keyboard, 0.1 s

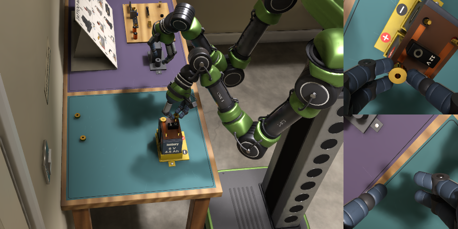R 31 1192 1357, -4 100 1, 82 4 -57, 30, tips 0 -24 146, 12 23 147, -12 23 146. L 88 1221 1086, -2 100 0, -82 -2 -57, 13, tips 0 14 144, 12 -16 145, -12 -15 146. Base. Camera 1365, 5 75 66, 100 -6 0

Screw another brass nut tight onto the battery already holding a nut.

L> f3 x13
